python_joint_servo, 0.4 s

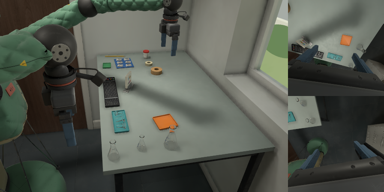R joints 35 123 -17 120 124 -95 16, 428 -597 339, 0 0 -100, 0 -100 0, 110. L joints 117 3 -99 58 117 -98 55, 876 -158 346, 0 0 -100, 0 -100 0, 110. Torso joints 466. Camera 470 -1073 712, 26 80 -53, 96 -29 2
right.servo_j([0.612, 2.147, -0.291, 2.093, 2.166, -1.650, 0.287])
right.gripper.move(0.110)
left.servo_j([2.040, 0.047, -1.731, 1.009, 2.037, -1.703, 0.957])
left.gripper.move(0.110)
torso.move(0.466)

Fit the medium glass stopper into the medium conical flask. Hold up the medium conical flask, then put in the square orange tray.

right.servo_j([0.674, 2.101, -0.340, 2.121, 2.148, -1.596, 0.246])
right.gripper.move(0.069)
left.servo_j([2.036, 0.065, -1.725, 1.074, 2.030, -1.678, 0.983])
left.gripper.move(0.070)
